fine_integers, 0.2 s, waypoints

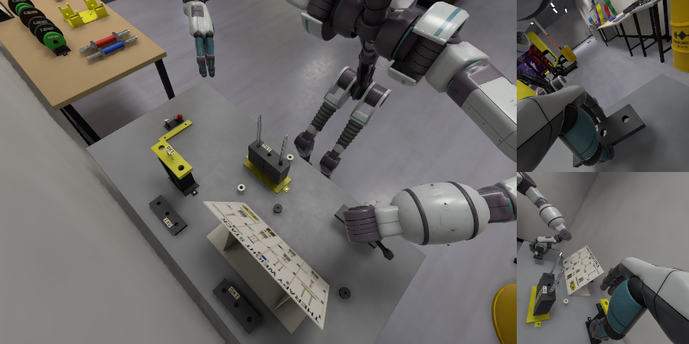R 603 -271 389, 20 24 -95, 59 75 31, 67, tips 21 14 153, 30 102 155, 6 102 155. L 531 400 77, -2 0 -100, 100 -2 -2, 50, tips 21 -21 153, 30 -91 154, 6 -91 155. Base. Camera 985 303 881, -38 -33 -87, -70 72 3
60319,-27080,38943,9810,28322,4516,6679,2143,1441,15299,3023,10154,15482,600,10165,15455,53145,39969,7670,-22250,-21903,234,4969,2113,-2113,15323,2952,-9094,15446,605,-9149,15453,0,0,0

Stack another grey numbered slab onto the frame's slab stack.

60183,-27180,38988,9808,28313,4529,6668,2142,1398,15318,3021,10237,15406,601,10183,15505,52187,37038,12092,-22260,-21889,247,3478,2446,-5812,14390,2990,-6807,14882,655,-7888,15097,-2,-3,1
